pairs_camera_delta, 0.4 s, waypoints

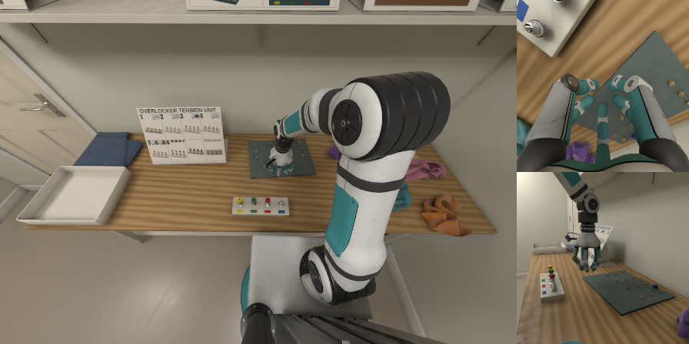R 98 -12 827, 0 57 82, 18 -81 56, 32, tips 0 -24 147, 22 -7 147, 14 19 147, -14 19 147, -23 -7 146. Camera 782, 0 -57 -82

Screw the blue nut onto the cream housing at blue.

position x=+29 y=-62 z=+42 rotation rx=+0.3 ry=-24.3 rz=-35.2 grip=+1 thumb thumb_x=+0 thumb_y=+0 thumb_z=+0 index index_x=+0 index_y=+0 index_z=+0 middle middle_x=+0 middle_y=+0 middle_z=+0 ring ring_x=+0 ring_y=+0 ring_z=+0 little little_x=-1 little_y=+0 little_z=+0
